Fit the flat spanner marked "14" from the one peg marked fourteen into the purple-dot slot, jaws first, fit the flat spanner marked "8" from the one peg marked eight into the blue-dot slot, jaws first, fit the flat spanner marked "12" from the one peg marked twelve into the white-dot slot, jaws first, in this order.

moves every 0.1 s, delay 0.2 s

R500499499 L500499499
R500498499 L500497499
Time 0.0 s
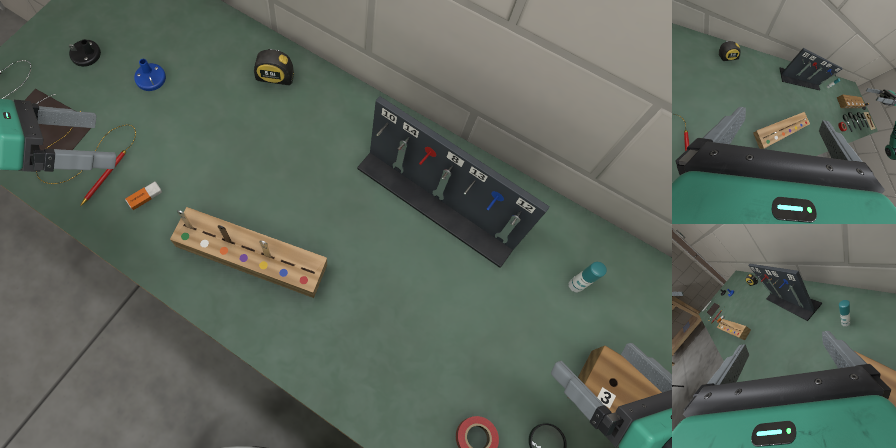C568 R581689277461551576591533524110e586708158 L420676348581553523549458424110e315684275

R500494499e500495501 L500493499e500493501
R499488498e500489500 L500488498e500487500
R499482498e499483500 L499482498e500482500
R500478498e500479501 L499478498e500478501
R500474499e501477502 L500474499e500475503
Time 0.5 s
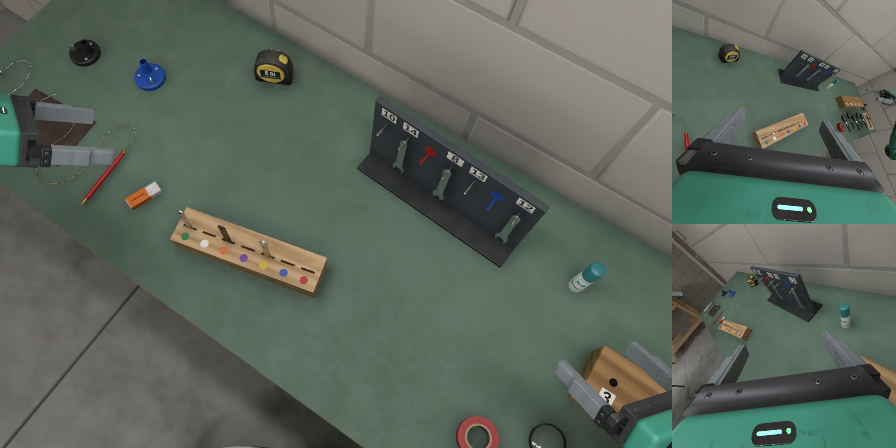C568 R581685277461551576591533524110e587706158 L420673348581553523549458424110e315681275

R500474499e502477503 L500473499e500475503
R500476499e501479502 L500475499e500477502
R500478499e500480502 L500478499e500478502
R500479499e499480501 L500480499e500479501
R500479499e499480501 L500479498e500478500
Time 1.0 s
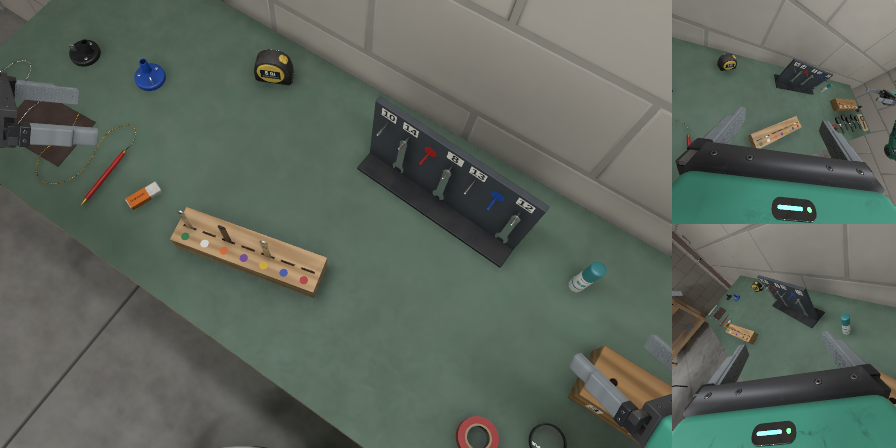C568 R581673277461552576591533524110e587694158 L420660348581553523549458424110e315670276

R500478499e500479501 L500478498e500477501
R500479498e500479500 L500478499e500478501
R500479498e500479500 L500479499e500478501
R500478499e500479501 L500478499e500477501
R499478499e500479502 L499478498e500477501
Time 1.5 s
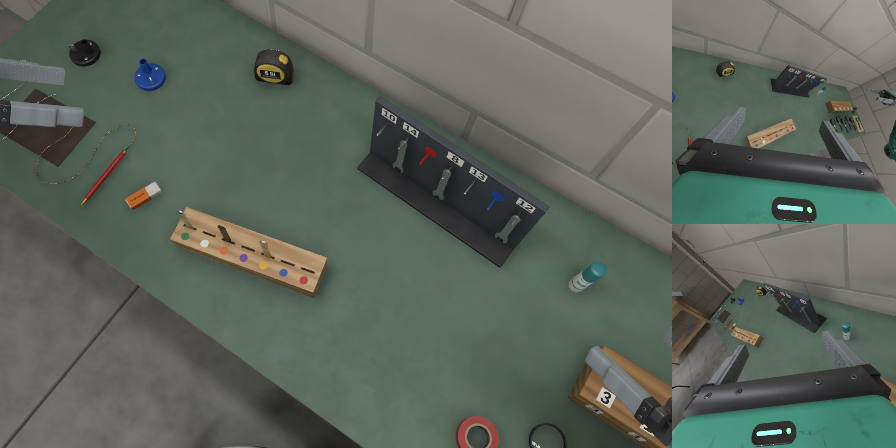C568 R581662277461552576591533524110e587683158 L420649348581553523549458424110e315659276

R499478499e500480501 L499478498e500477501
R500479498e500480501 L500479498e500478501
R500479498e500480501 L500478499e500478502
R500479499e500480501 L500478499e500478502
R500479499e500480502 L500479499e500479501
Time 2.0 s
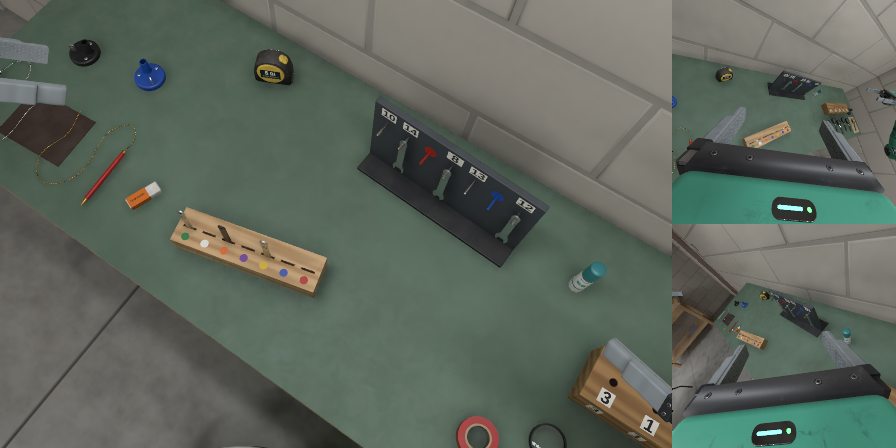C568 R581650277461552576591533524110e587672158 L420638348581553523549458424110e315647275

R500480499e499480501 L500480498e500479501
R500481498e498481500 L500481498e500479500
R500485498e498483499 L500485498e500480499
R500491498e499490500 L499491499e500487500
Re500497501 L499496499
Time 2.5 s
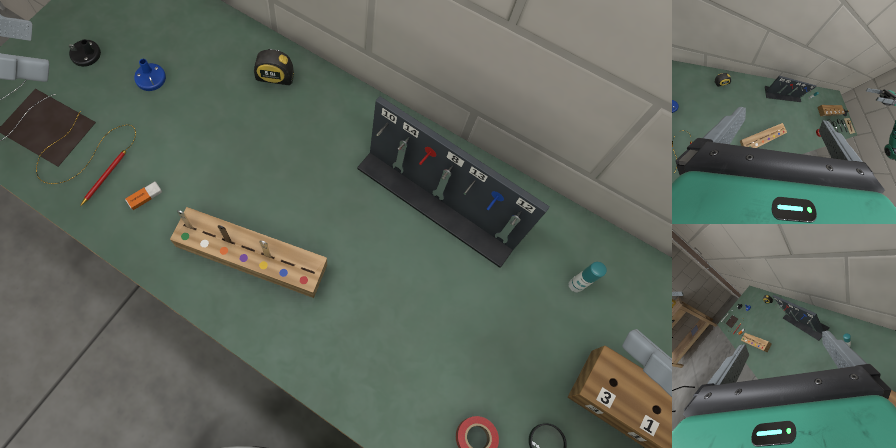C568 R581640277461551576591533524110e587661158 L420628348581553523549458424110e315637275

hold
hold
L500498498
hold
hold
R499499499 L501499499500500499500
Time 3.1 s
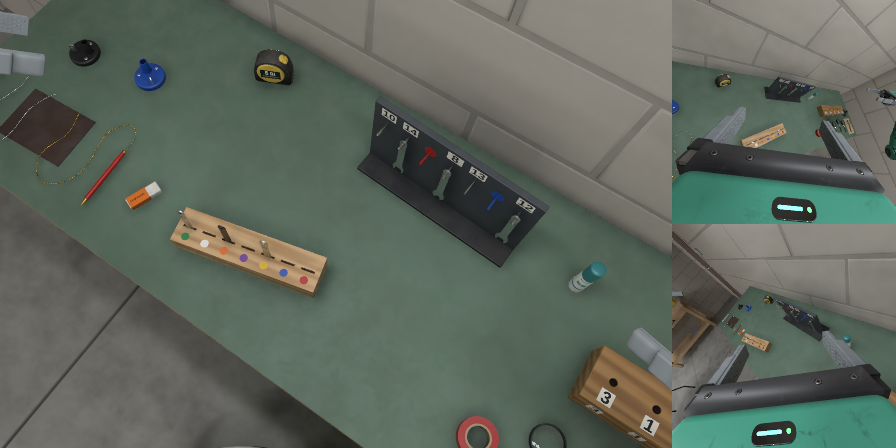C568 R581639277461552576591533524110e587659157 L420627348581553523549458424110e315634275

L504499499501501497500
L508498499501502495500
L512498499502503493500
L515498499502503490500
L518497500502503488500
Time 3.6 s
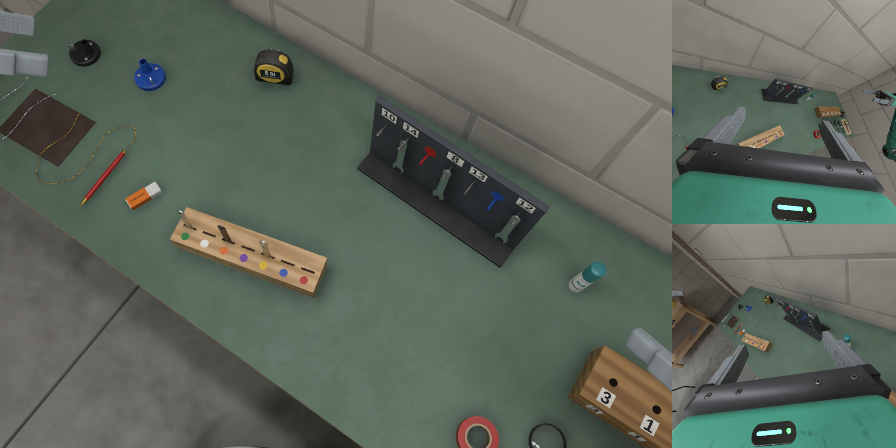C568 R581639277461552576591533524110e587659158 L422626348584550522546456423110e315635275

L521496501503502486500
L524496502503501484500
L526495503503501482500
L527494505504500481500e516521507
L529495507503498481500e517520508
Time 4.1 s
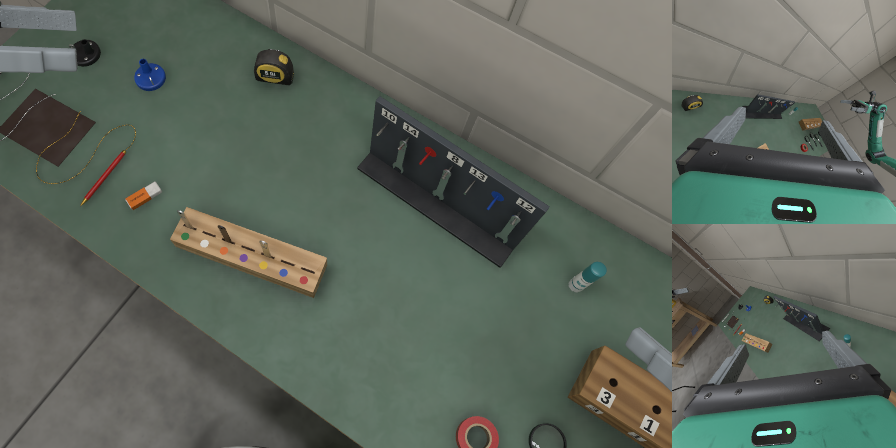C568 R581639277461552576591533524110e587659158 L433625350594528520532451419110e319641277

L530496509502496481500e519520510
L532498510502494481500e521521512
L533501512501492483500e523520513
L535506513499490485500e526520515
L537510512497489488500e529518517
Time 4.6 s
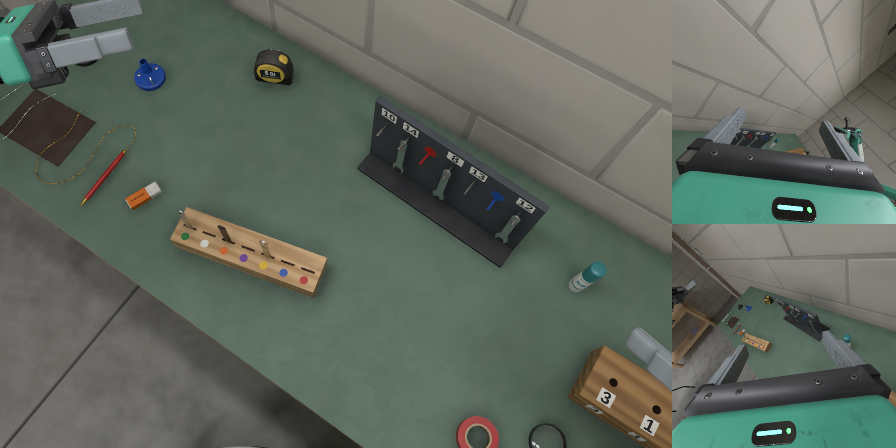C568 R581639277461552576591533524110e586658157 L448623355597494525518447417110e328651281

L540516511496488492500e531516518
L543520509496488496500
L545526506495488500500e534510521
L546531502494489504500e535507522
L547537497493489509500e535504523
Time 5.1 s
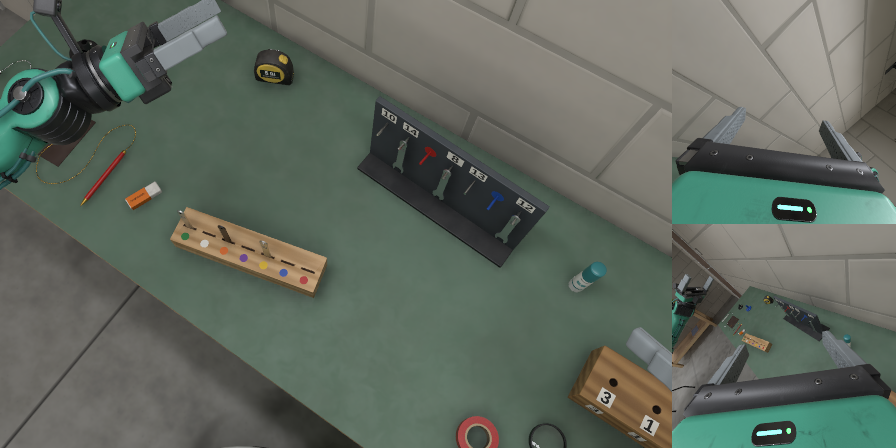C568 R581639277461552576591533524110e586658157 L469631362587478544523440424110e343661290

L545540492494490512500e535500523
L543543488495492516500e535497523
L539543484496494519500e535494523
L534543481497496522500
L528542479499497523500
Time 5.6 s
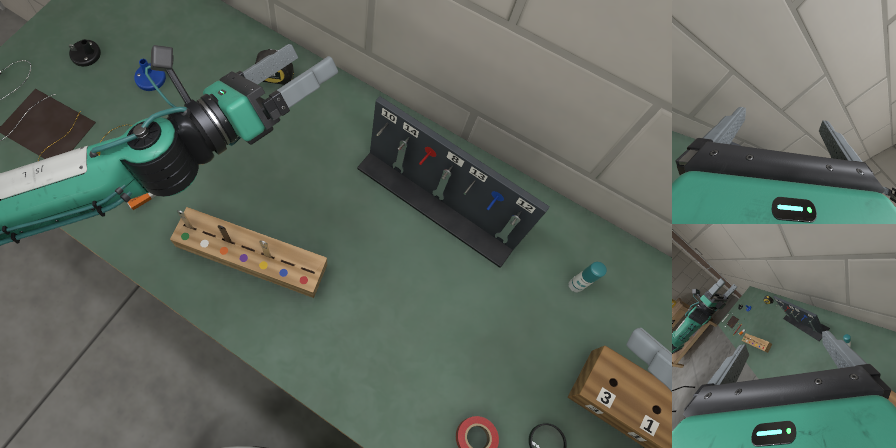C568 R581639277461552576591533524110e586658157 L494651361579497561547438437110e362663302

L522541478500498524500e531489518
L516538479500499524500e528487517
L511534481501500523500e526486516
L505530483502501522500e523487514
R499499499 L501525485502501520500e521487512
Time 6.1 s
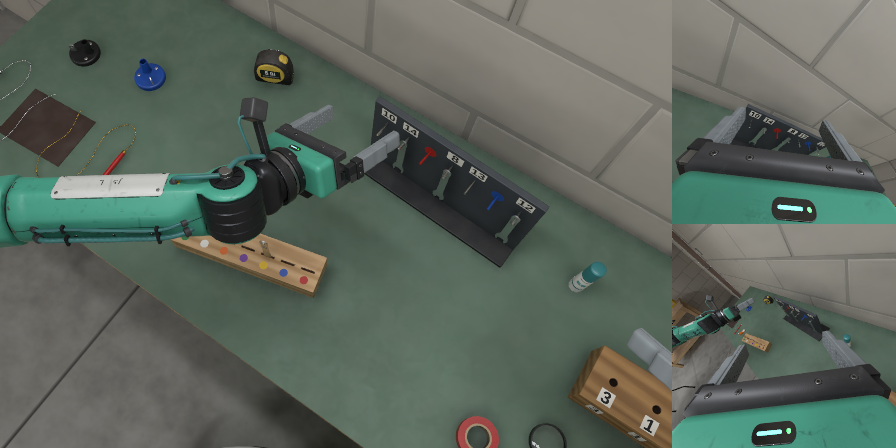C568 R581639277461551576591533524110e586658157 L509673351569530565572463441110e377658312

L499521487502501518500e518489510
L497517490502501515500e516491507
L497513492501501512500e513492506
L496508495501501509500e509494504
L497505497501500506500e507496503
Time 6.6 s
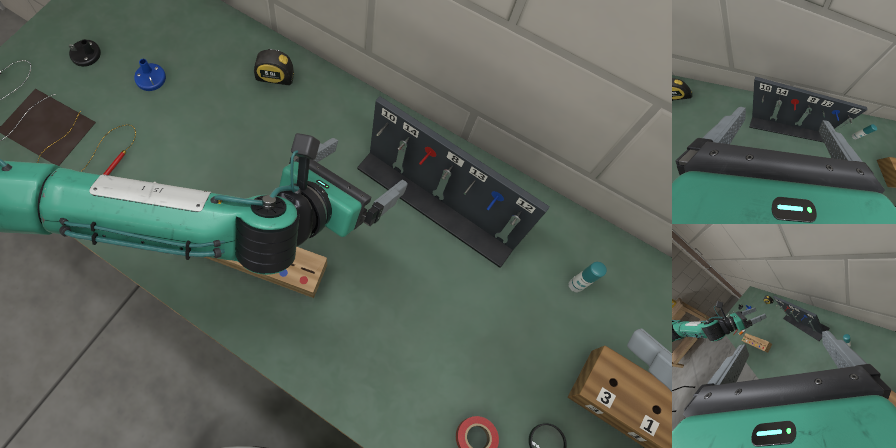C568 R581639277461551576591533524110e586658157 L510687344556550566579492439110e387652317

hold
hold
L499499499
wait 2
L498498498
hold
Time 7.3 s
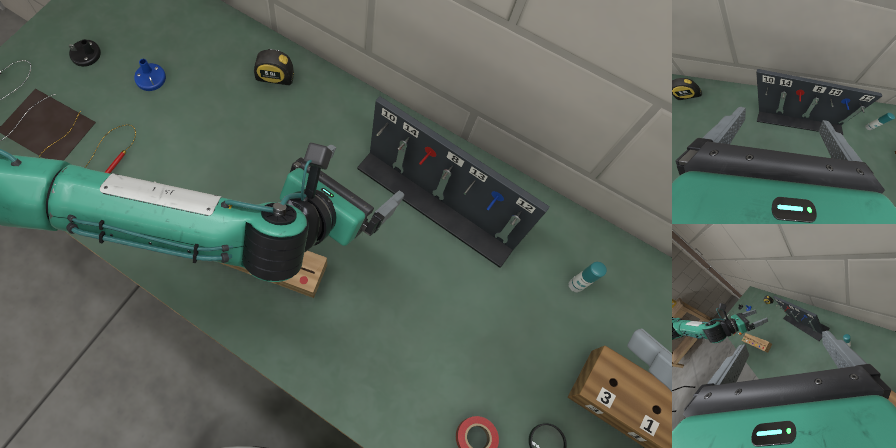C568 R581639277461551576591533524110e586658157 L510690343551554567579500439110e389651319

hold
hold
L500503502500500500494
L503508505500500500475
L507517509
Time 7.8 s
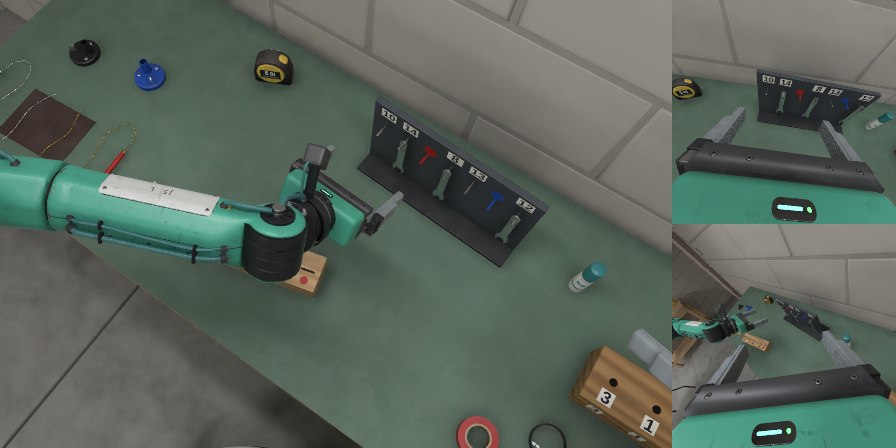C568 R581639277461551576591533524110e586658157 L509690342551554567579500439108e389651319

L510525513500501500474
L512532518
L514536520500500500477
L514534518
L512529515500500500493
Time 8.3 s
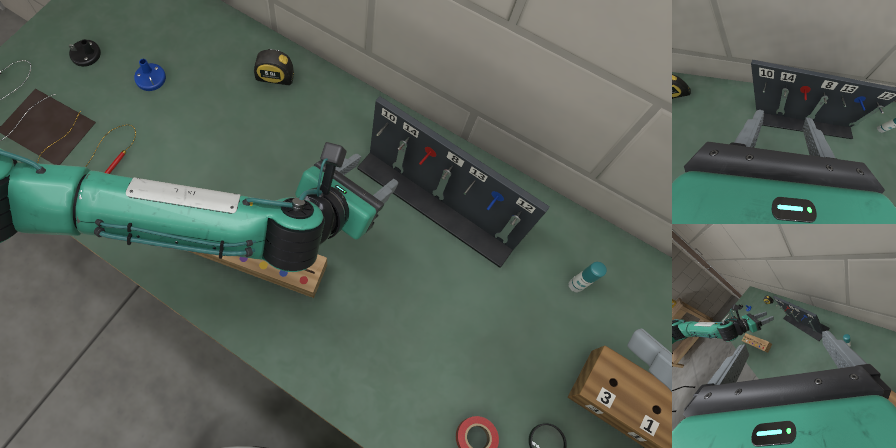C568 R581639277461551576591533524110e586658157 L515702350552554566579500439049e394654317

L508520510
L503511506
L500505502
hold
hold
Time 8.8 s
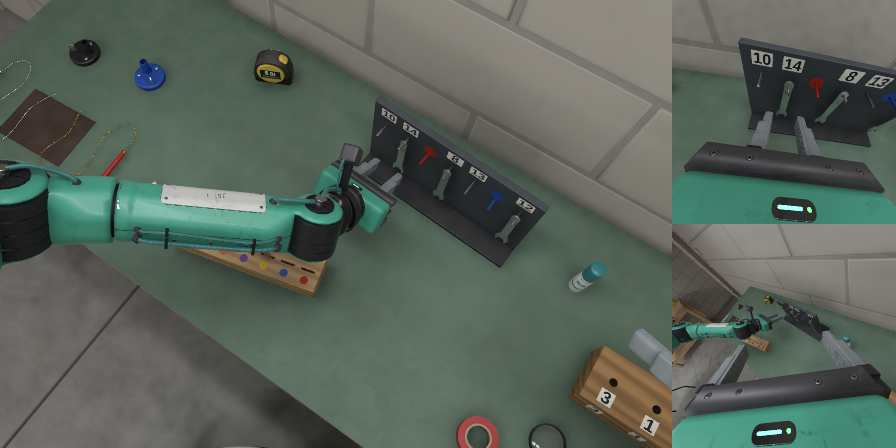C568 R581639277461551576591533524110e586658157 L520714356551554566579500439034e402659314

hold
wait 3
L502500503
L505501507500501500495
L508503511
L510505514500500500497
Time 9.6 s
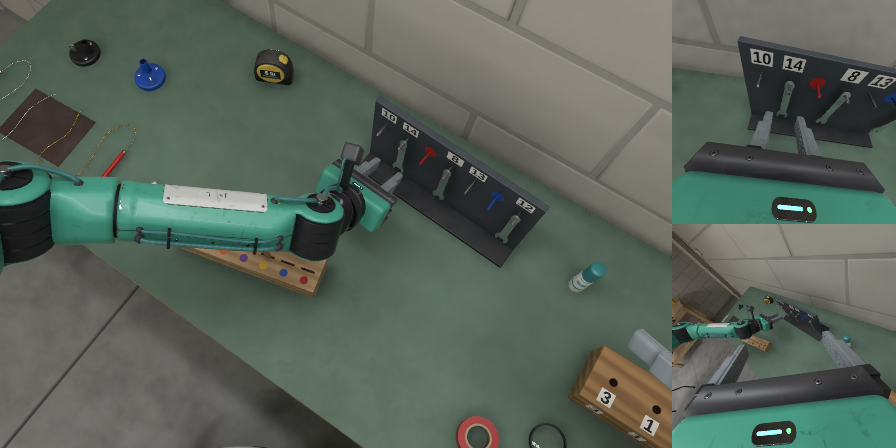C568 R581639277461551576591533524110e586658157 L521715357552554566579500438034e402659314

L511504515
L511501514
L508499511
L505499507
hold
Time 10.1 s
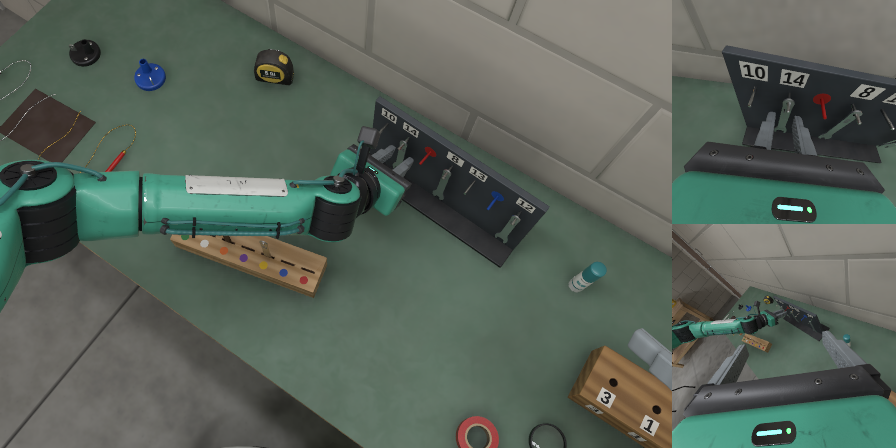C568 R581639277461551576591533524110e586658157 L527717365552555566579500438026e410658314

L499499501
hold
L499499500500500499474
hold
hold
hold
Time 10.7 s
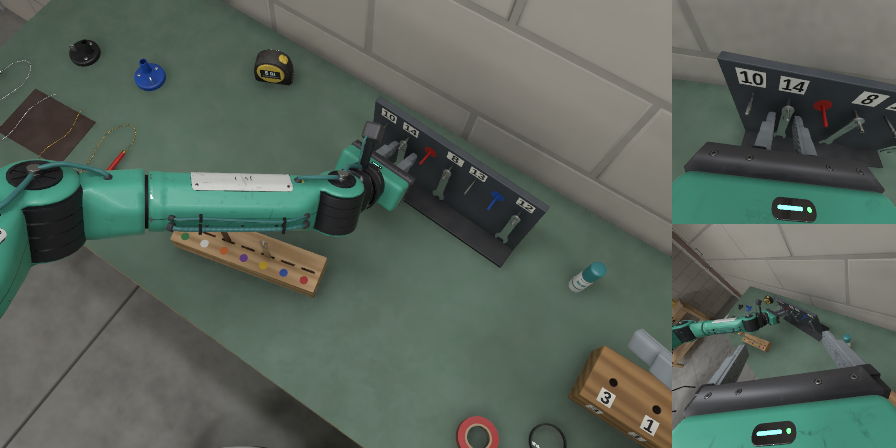C568 R581639277461551576591533524110e586658157 L528717366552554566579500438022e412658314

hold
hold
L496498496
L492497492
L490497490
L488497488
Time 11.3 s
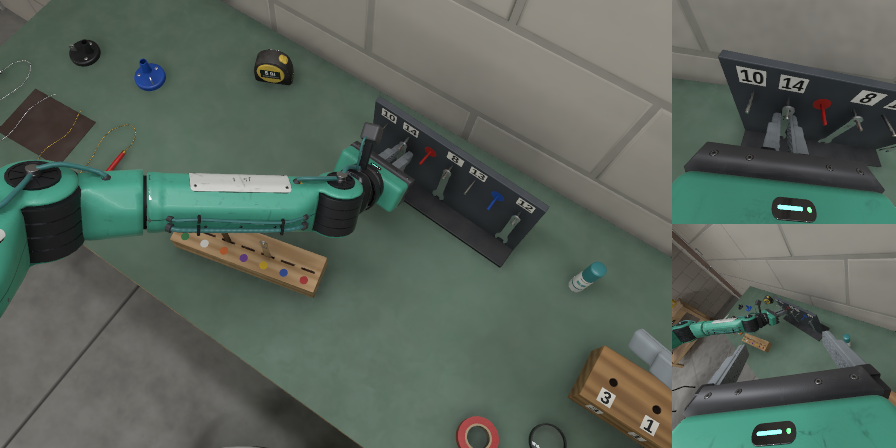C568 R581639277461551576591533524110e586658157 L527717365552554566579500438011e411658314

L482492482
L475485478
L469474477
L465466478
L460465479500499500500
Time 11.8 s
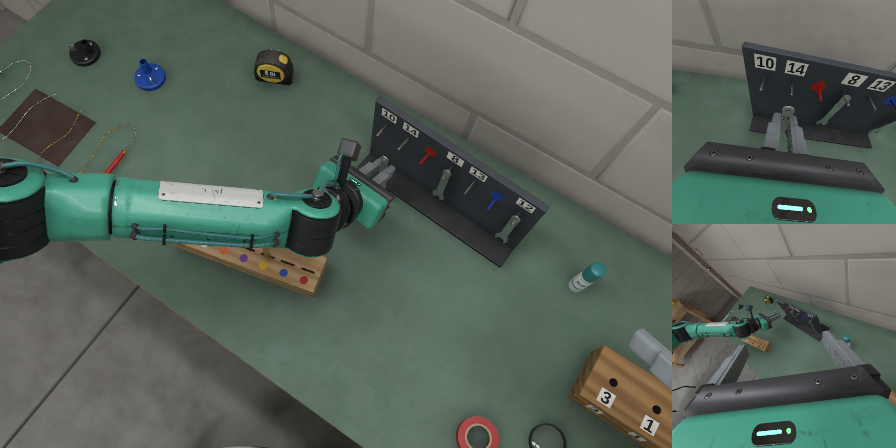C568 R581639277461551576591534524110e586658157 L518712356552554566579500438011e401658315

L457470479500497500500
L452479478500493500500
L449486478501491500500
L446492478501490500500
L445497478501488501500
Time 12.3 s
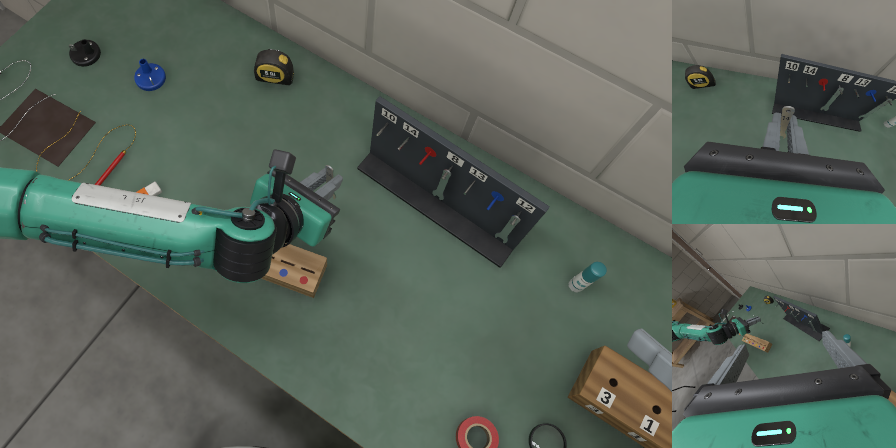C568 R581639277461551576591533524110e586658157 L495698344548554569582500443011e380652316

L445501478501488501500
L448505480501488500500
L460517485501491500500
L474530490500494500500e492508491
L486538494500496500500e500511493
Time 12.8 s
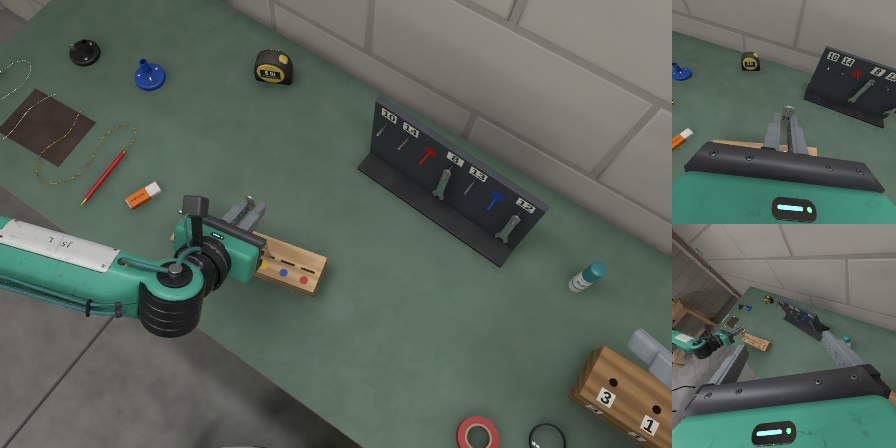C568 R581639277461551576591533524110e586658157 L468698333533553578592500461011e361652310

L495537498
L499528499
L498520499
L499509498
hold
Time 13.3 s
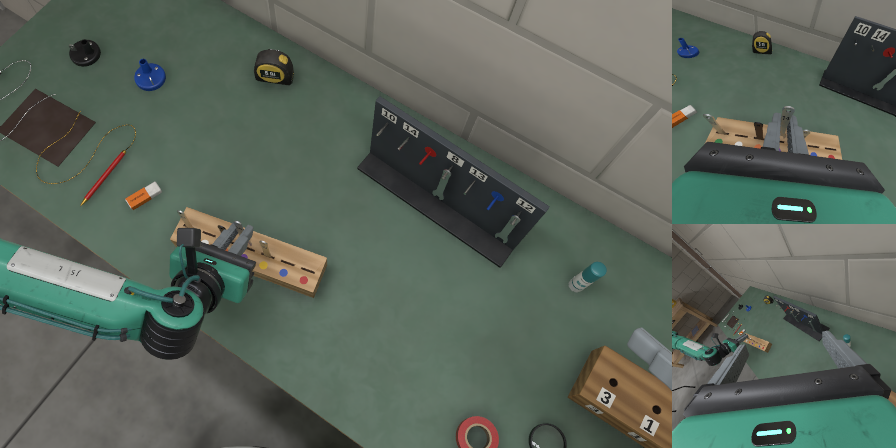C568 R581639277461551576591533524110e586658157 L463715331529553580594501465011e360657305

hold
L499499500
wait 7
L500501499
L500503499499500500500
L500505499
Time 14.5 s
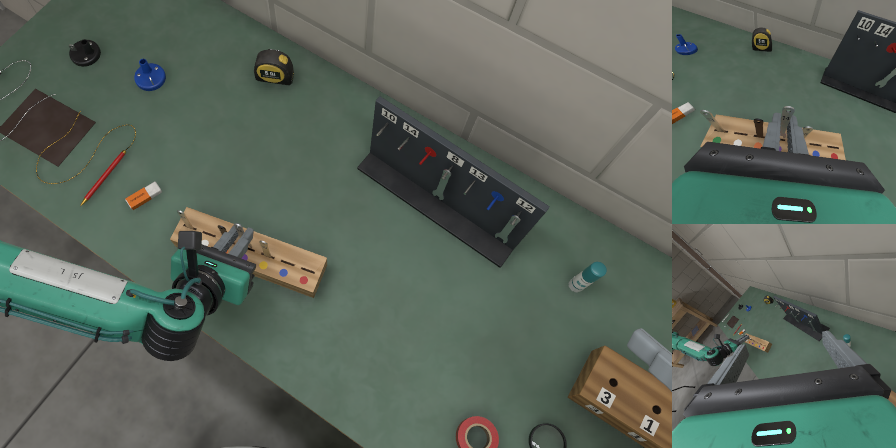C568 R581639277461551576591533524110e586658157 L463717331529553579594501465011e360658305

L499505499
L499505499
L499505499
L499505500
L499505499
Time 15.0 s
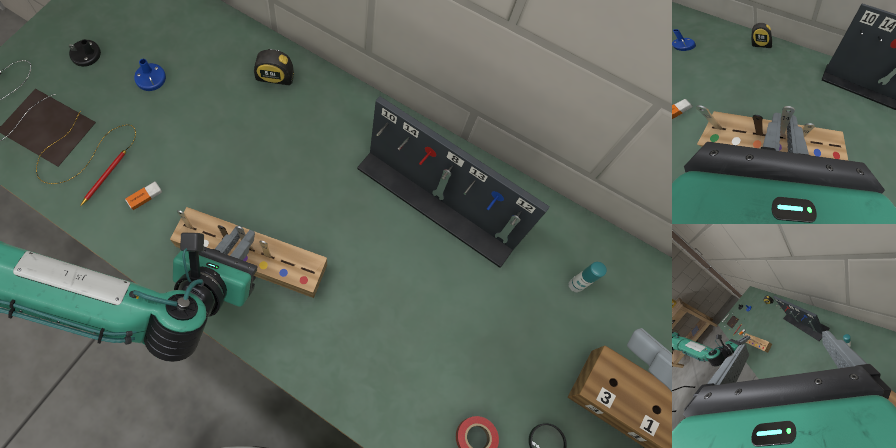C568 R581639277461551576591533524110e586658157 L463720331529554579594500465011e361659304

L499504499
L499504499
L499505500
L499505500
L499505499
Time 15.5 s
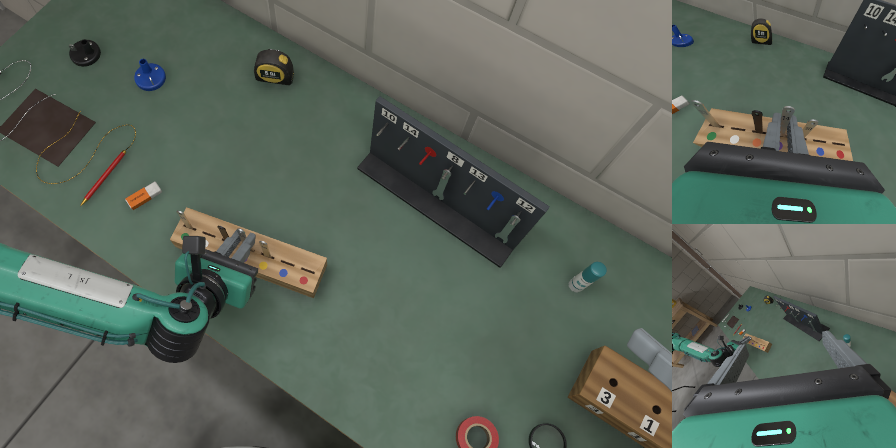C568 R581639277461551576591533524110e586658157 L463722331529554579594500465011e361660304

L500505499
L500505499
L499505499
L499505499
L499504499
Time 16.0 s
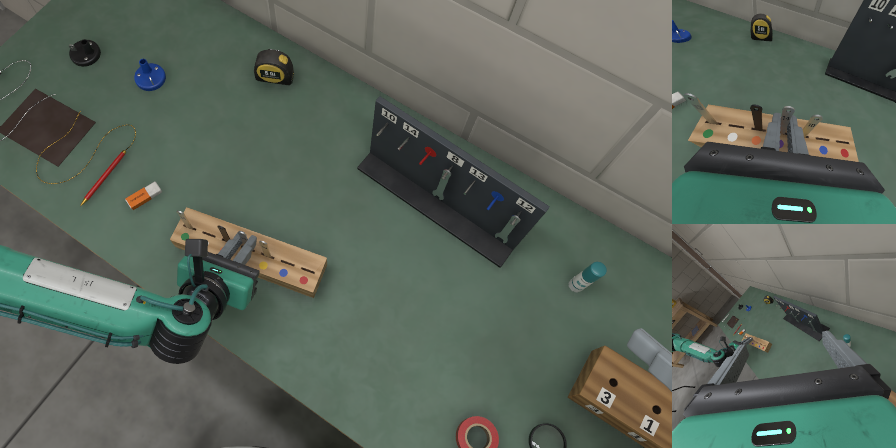C568 R581639277461551576591533524110e586658157 L463726331529554579594500465011e362662303

L499504499
L499506499
L499507500
L499500500500500500500
L499500500499500500500
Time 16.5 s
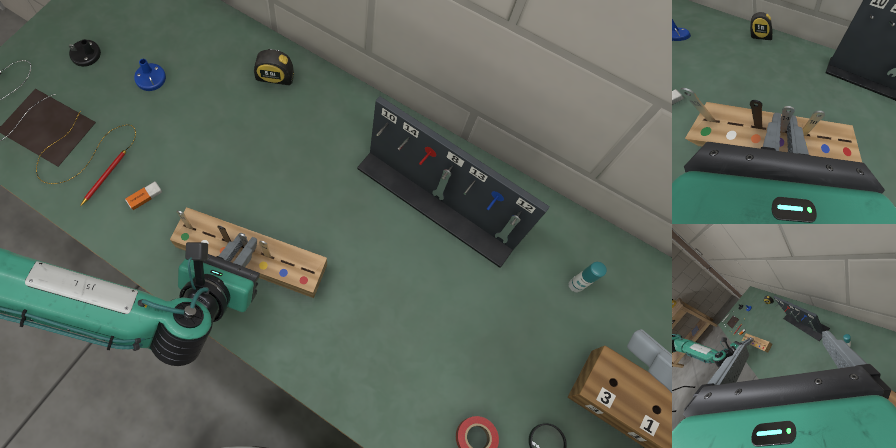C568 R581639277461551576591533524110e586658157 L463727331530553579594500465011e362662302

hold
hold
hold
hold
L499500500499500501513
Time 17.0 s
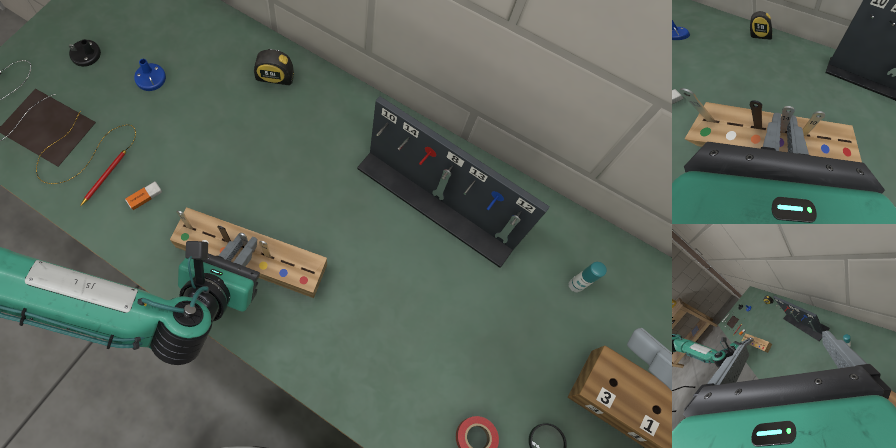C568 R581639277461551576591533524110e586658157 L463727331530553579594500465011e362662303

hold
hold
L499499499
hold
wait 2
L499493498
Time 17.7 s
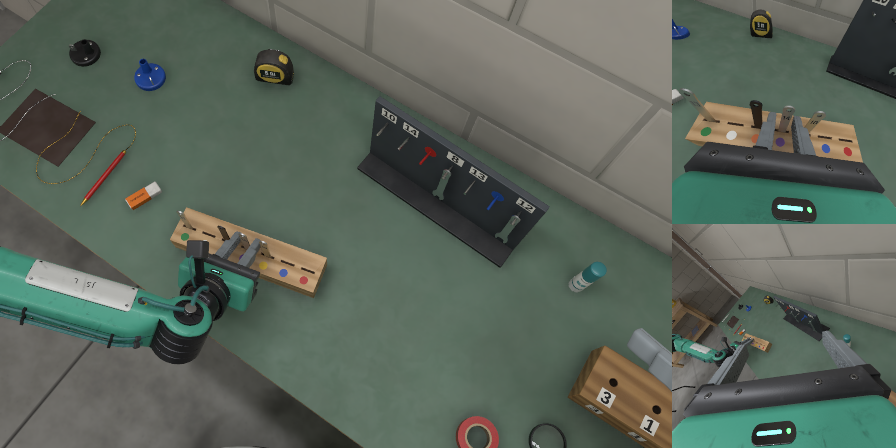C568 R581639277461551576591533524110e586658157 L463727331529554579594501465024e362662303

L498485496
L497474494
L497465493
L502456496500501500500
L511454501500502499503
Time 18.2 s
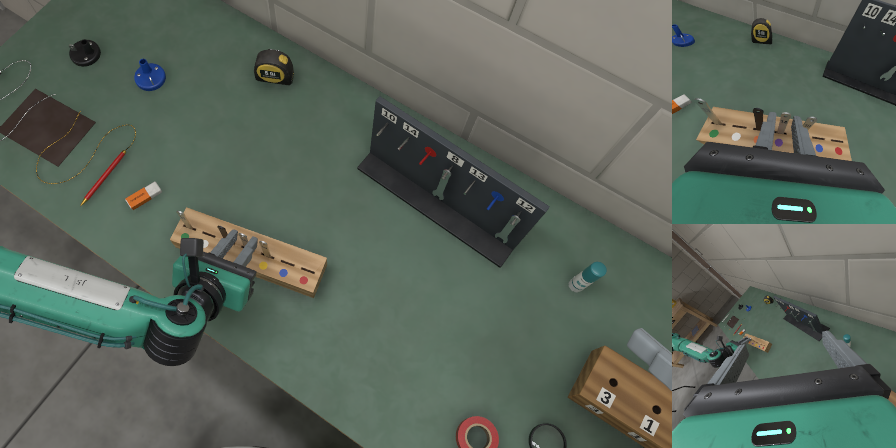C568 R581639277461551576591533524110e586658157 L462719329529554579594501465024e361660303

L529467504500504499500
L546484505501507500500
L556495505501509500500
L558499505500509500503e544507510
L557502505500509499500e544505509
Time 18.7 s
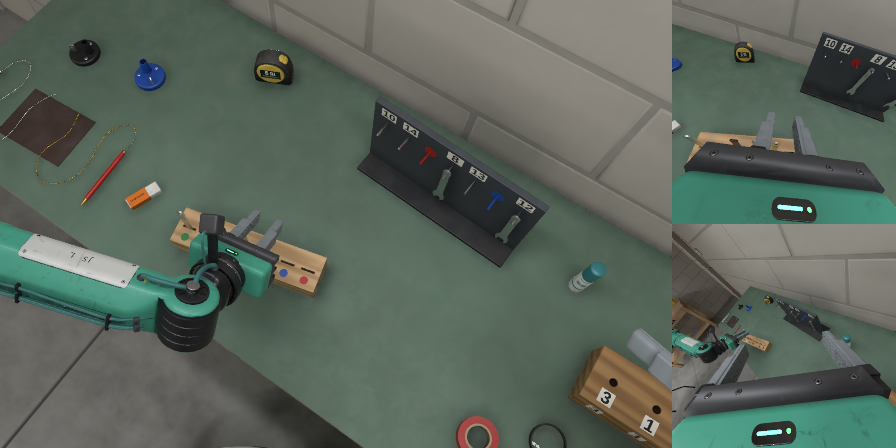C568 R581639277461551576591533524110e586658157 L477704330536554576590501457027e366657308

L555503506500508499500
L554506508500507500500
L555508510500506500503
L554512512500506499500
L552513513500505499500
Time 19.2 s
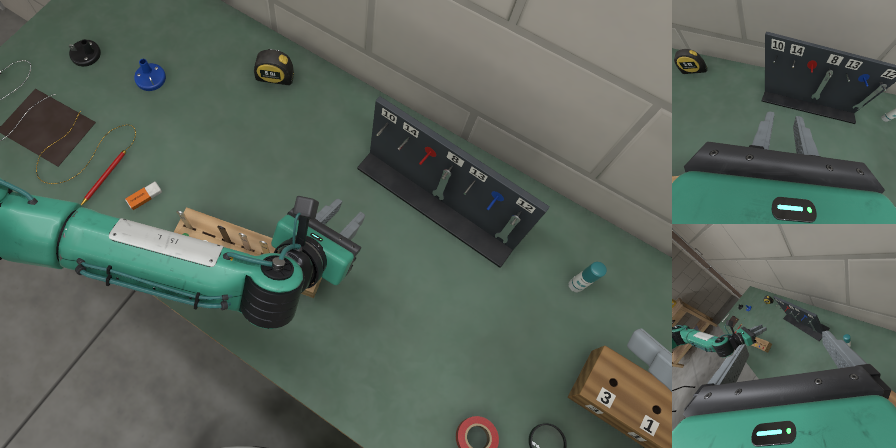C568 R581639277461551576591533524110e586658157 L507706335546554571583501445033e389660312

L547513513500504500500
L542511511500503500500
L530508508500503499500
L518505505
L507503502
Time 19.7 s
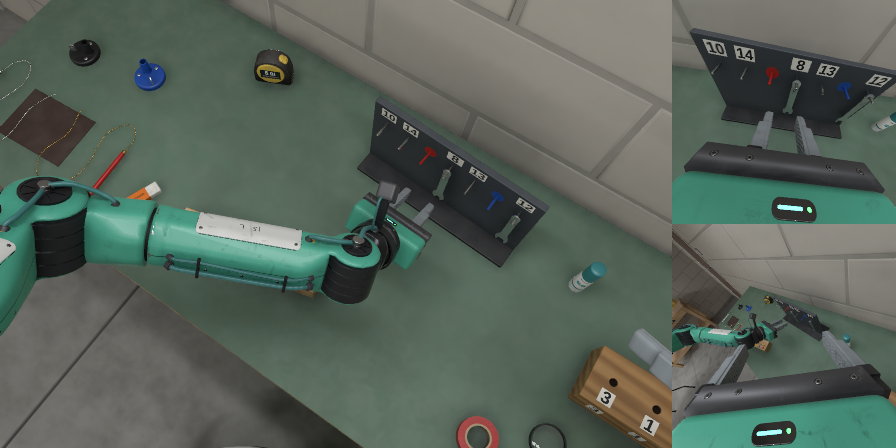C568 R581639277461551576591533524110e586658157 L533712342551553567579500439033e412662311

hold
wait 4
L498499500
hold
L498499500
hold
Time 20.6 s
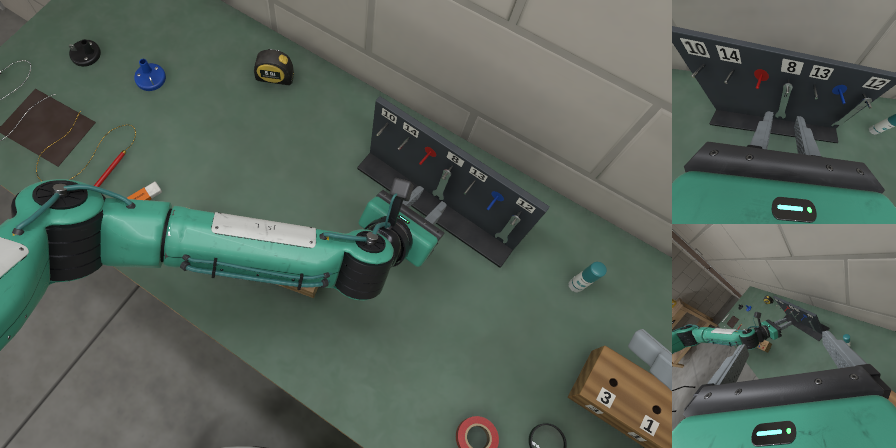C568 R581639277461551576591533524110e586658157 L537713343553553566579500438033e417662310

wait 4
L501501503
L503503507500500501496
L507505511
L510507514499500500497
L511506515499500500500
L510502514
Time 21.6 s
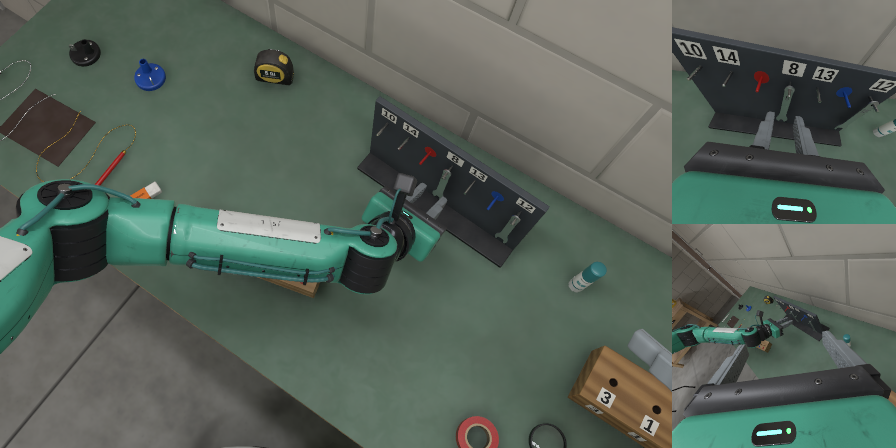C568 R581639277461551576591533524110e586658157 L538715346552554566579501438029e419662309

L507500511
L504500507
L501499503
hold
L499499500
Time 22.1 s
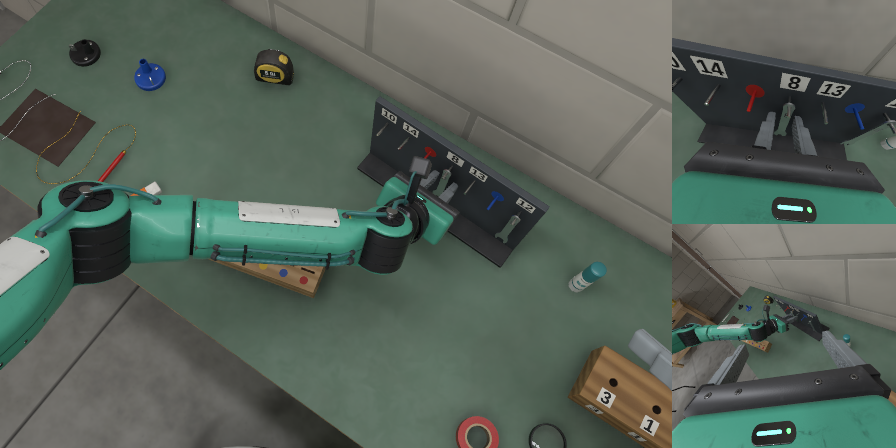C568 R581639277461551576591533524110e586658157 L544717353552554566579500438026e426661309

L499499500500500500474
hold
hold
hold
hold
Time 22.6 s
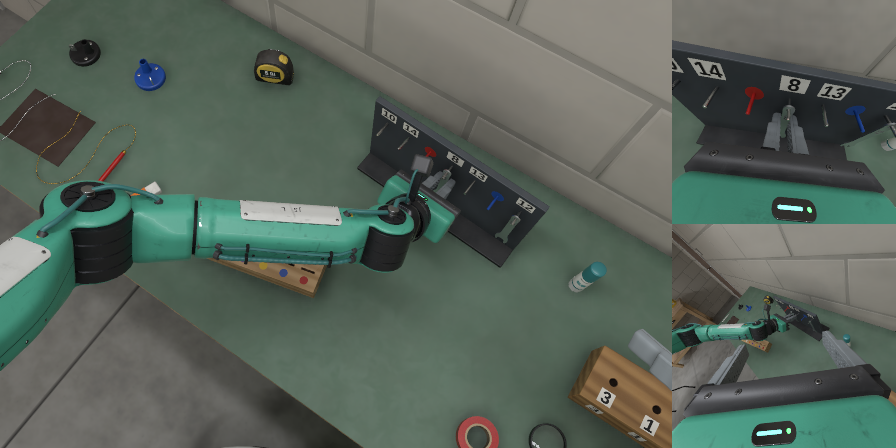C568 R581639277461551576591533524110e586658157 L544717353552555566579500438011e426661308

hold
L496498496
L493497493
L490497490
L488497488
L483493483
L476487480
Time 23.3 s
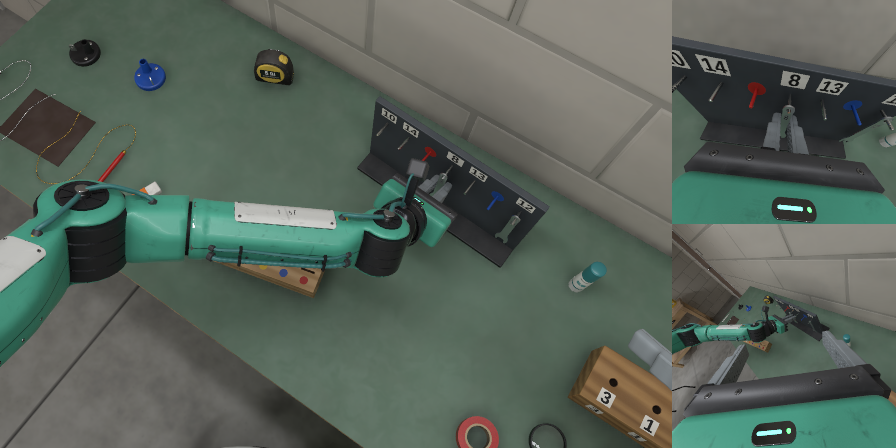C568 R581639277461551576591534524110e586658157 L542717351552554566578500438011e423661309

L470476479
L464467481
L460466483500498500500
L456470483500496500500
L452478483500494500500
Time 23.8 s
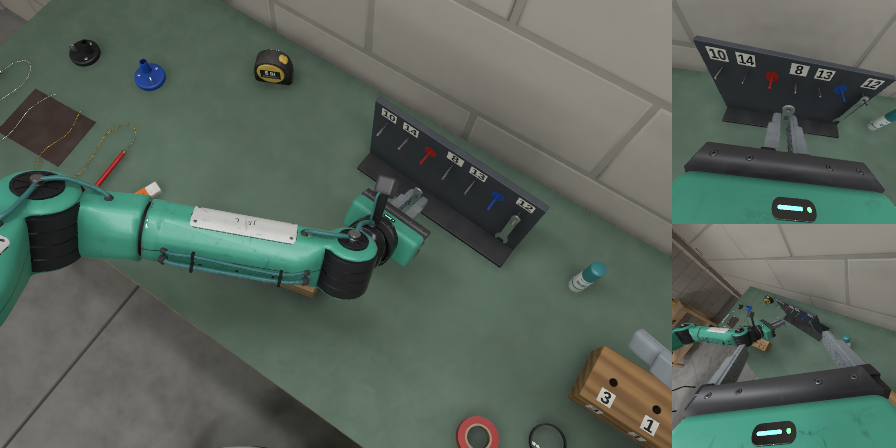C568 R581639277461551576591534524110e586658157 L529707341552554566578500438011e409660313

L448484483500492500500
L446491484500489500500
L445497485500488500500
L444502485500487500500
L448506486501488499500
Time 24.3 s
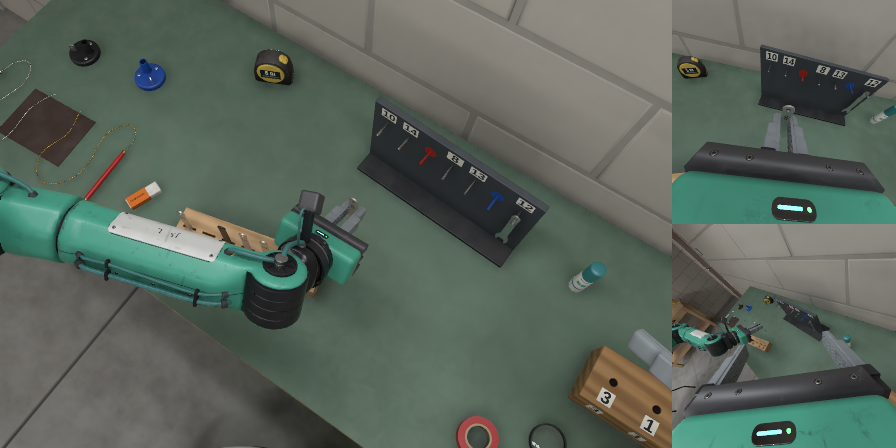C568 R581639277461551576591533524110e586658157 L503697331544555571585500448011e389659314

L460518489501491500500
L474531493500494500500e488508491
L487537497500496500500
L495536499
L499528499
